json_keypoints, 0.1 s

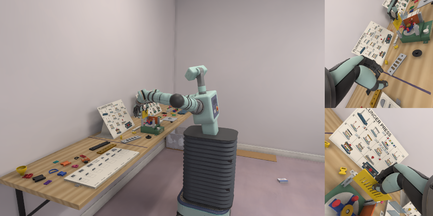R 601 3 192, 3 0 -100, 100 3 3, 0, tips 13 34 105, 20 46 105, 5 46 105. L 465 388 251, 0 0 -100, -88 48 0, 23, tips 12 -22 105, 20 -57 105, 6 -57 105. Base. Camera -335 1812 687, 38 -90 -22, -92 -39 1
{"right": {"points": [597.1, 3.0, 311.9, 591.3, 2.8, 191.6, 611.3, 3.4, 192.3], "thumb": [12.6, 34.1, 104.5], "index": [19.7, 46.3, 105.2], "middle": [5.4, 45.9, 105.3]}, "left": {"points": [464.7, 388.1, 371.1, 446.5, 398.1, 251.0, 484.0, 377.8, 251.2], "thumb": [12.1, -21.7, 104.8], "index": [19.7, -56.9, 104.9], "middle": [5.7, -57.1, 105.1]}, "base": [0.0, 0.0, 0.000]}

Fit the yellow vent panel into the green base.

{"right": {"points": [597.2, 2.6, 307.9, 591.5, 2.4, 187.6, 611.4, 3.0, 188.3], "thumb": [13.8, 45.9, 100.4], "index": [18.7, 41.2, 103.4], "middle": [4.6, 40.7, 102.7]}, "left": {"points": [464.9, 387.8, 371.2, 446.6, 397.9, 251.1, 484.0, 377.5, 251.3], "thumb": [12.2, -21.5, 104.8], "middle": [5.7, -57.0, 105.1]}}
